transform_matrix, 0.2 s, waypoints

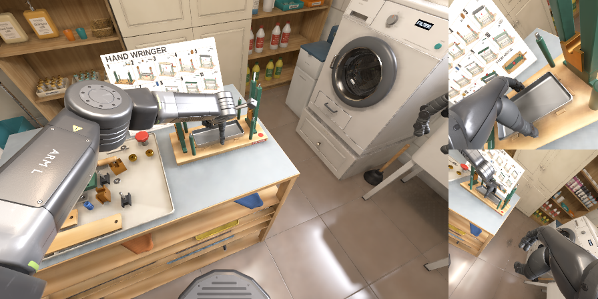R 328 -397 1161, 0 0 -100, 94 34 0, 32, tips 15 23 124, 23 70 125, 6 71 126, -10 40 66, -22 39 60. L 617 23 884, -2 0 -100, -94 -34 2, 93, tips 15 8 124, 24 -101 125, 7 -101 125, -10 -41 63, -22 -40 58. Base. Head 0 50. Camera 72 -3 1439, 64 0 -77, 0 -100 0
right matrix: -0.338 0.941 0.000 0.328 0.941 0.338 0.003 -0.397 0.002 0.001 -1.000 1.161; gripper: 0.032; thumb: 0.015 0.023 0.124; index: 0.023 0.070 0.125; middle: 0.006 0.071 0.126; ring: -0.010 0.040 0.066; little: -0.022 0.039 0.060
left matrix: 0.340 -0.940 -0.023 0.617 -0.940 -0.340 0.000 0.023 -0.008 0.021 -1.000 0.884; gripper: 0.093; thumb: 0.015 0.008 0.124; index: 0.024 -0.101 0.125; middle: 0.007 -0.101 0.125; ring: -0.010 -0.041 0.063; little: -0.022 -0.040 0.058
base: 0.000 0.000 0.000
head: -0.001 0.873

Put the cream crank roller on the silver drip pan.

right matrix: -0.338 0.941 0.002 0.328 0.941 0.338 0.003 -0.397 0.002 0.003 -1.000 1.161; middle: 0.006 0.070 0.126; ring: -0.010 0.040 0.065; little: -0.021 0.039 0.060
left matrix: 0.340 -0.940 -0.023 0.617 -0.940 -0.340 0.000 0.023 -0.008 0.021 -1.000 0.887; gripper: 0.090; thumb: 0.015 0.005 0.124; index: 0.024 -0.098 0.125; middle: 0.007 -0.098 0.125; ring: -0.010 -0.040 0.066; little: -0.021 -0.039 0.059
